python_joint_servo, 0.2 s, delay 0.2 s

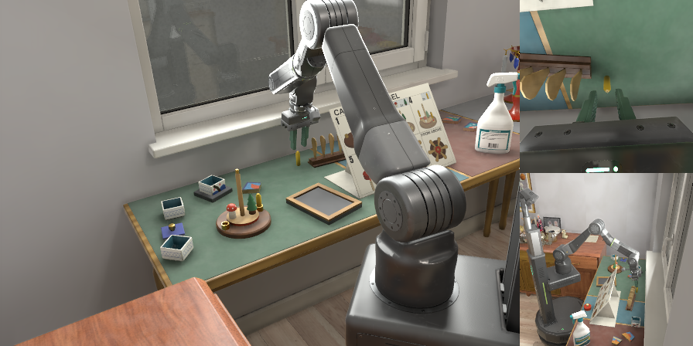R joints 49 56 58 2 54 -10, 458 -555 79, 14 -13 -98, 64 77 -1, 30. Torso joints 354. Base. Camera 30 753 645, 36 -83 -43, -93 -36 -9
arm.servo_j([0.861, 0.984, 1.018, 0.031, 0.947, -0.182])
arm.gripper.move(0.030)
torso.move(0.354)
base.move(0.000, 0.000, 0.000)

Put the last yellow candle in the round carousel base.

arm.servo_j([0.859, 1.005, 1.015, 0.031, 0.929, -0.182])
